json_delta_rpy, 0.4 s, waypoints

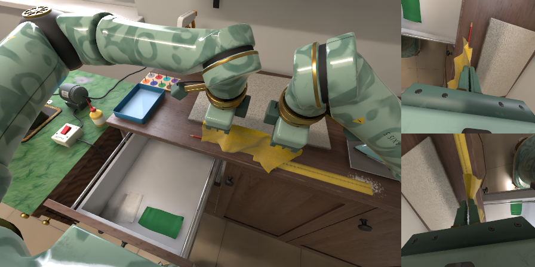R 468 -52 943, 28 -1 -96, -96 1 -28, 6. L 471 74 943, 31 1 -95, 95 2 31, 2. Base. Head 20 52. Camera 177 26 1272, 58 21 -79, 34 -94 0

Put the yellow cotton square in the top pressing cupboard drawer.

{"right": {"position": {"x": -7.6, "y": 1.6, "z": -2.0}, "grip": 0.07}, "left": {"position": {"x": -7.3, "y": 1.2, "z": -1.4}, "grip": 0.01}, "base": {"forward": 0.2, "left": 0.0, "turn_left": 0.0}, "head": {"pan": -0.1, "tilt": 0.0}}
